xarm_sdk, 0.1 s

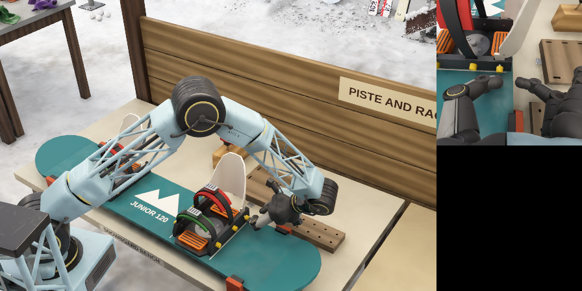R 515 -416 88, 20 74 -64, 96 -28 -2, 22, tips 0 -24 157, 30 125 157, 0 22 160, -30 125 157. Base. Camera -652 -810 1239, 75 33 -58, 36 -93 -6
arm.set_servo_cartesian([514.8, -416.4, 88.2, -178.6, -50.2, 72.9])
arm.set_gripper_position(123)
arm.move_thumb(0.0, -23.8, 157.5)
arm.move_index(30.3, 124.7, 156.6)
arm.move_middle(0.0, 21.5, 160.0)
arm.move_ring(-30.3, 124.6, 157.0)
base.move(0.0, 0.0, 0.0)

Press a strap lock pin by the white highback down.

arm.set_servo_cartesian([516.3, -416.2, 83.1, -178.0, -50.4, 72.3])
arm.set_gripper_position(125)
arm.move_thumb(0.0, -23.9, 157.4)
arm.move_index(30.3, 124.5, 156.5)
arm.move_middle(0.0, 21.6, 159.7)
arm.move_ring(-30.3, 124.7, 156.7)
